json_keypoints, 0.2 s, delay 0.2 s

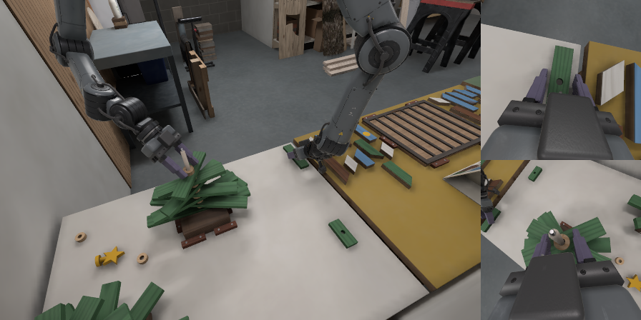R 260 34 252, 9 69 -72, 99 -13 0, 46. L -125 314 23, -53 -45 -72, -65 76 0, 52. Base. Camera 610 333 696, -66 -26 -70, -31 95 -6
{"right": {"points": [248.6, -48.9, 337.7, 227.2, 38.5, 251.9, 292.3, 29.6, 251.7]}, "left": {"points": [-61.2, 367.7, 109.3, -147.8, 340.8, 23.0, -101.3, 286.3, 23.0]}, "base": [0.0, 0.0, 0.000]}

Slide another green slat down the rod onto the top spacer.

{"right": {"points": [248.6, -48.9, 338.1, 227.3, 38.5, 252.1, 292.3, 29.7, 252.0]}, "left": {"points": [-61.0, 367.8, 107.2, -140.6, 332.9, 20.9, -108.4, 295.2, 20.6]}, "base": [-0.2, 0.1, 0.000]}
